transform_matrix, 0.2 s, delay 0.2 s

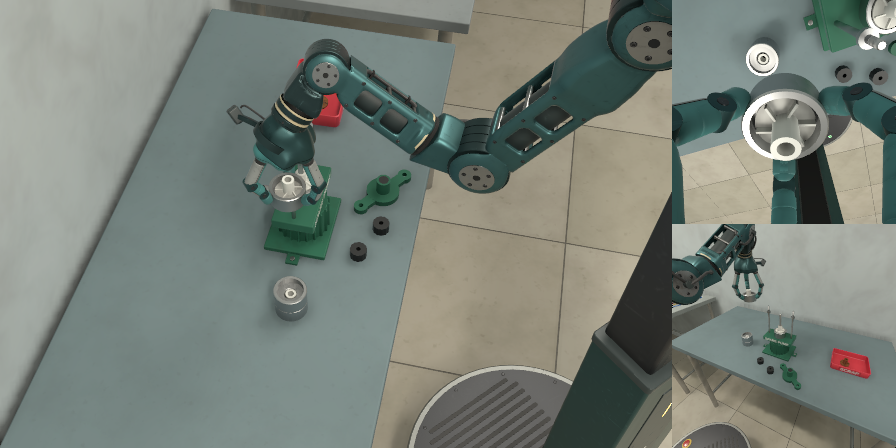R 408 323 290, 1 0 -100, -12 -99 -1, 53, tips 0 -35 152, 31 18 152, -30 17 152. Base. Camera -369 773 1363, 50 -35 -79, -57 -82 0
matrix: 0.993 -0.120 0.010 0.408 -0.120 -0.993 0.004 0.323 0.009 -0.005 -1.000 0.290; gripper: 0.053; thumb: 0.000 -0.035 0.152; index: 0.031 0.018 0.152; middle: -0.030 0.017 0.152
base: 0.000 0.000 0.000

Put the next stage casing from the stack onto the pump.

matrix: 0.998 0.069 0.003 0.480 0.069 -0.998 0.003 0.262 0.003 -0.003 -1.000 0.303; gripper: 0.039; thumb: 0.000 -0.013 0.144; index: 0.005 0.003 0.140; middle: -0.003 0.003 0.140
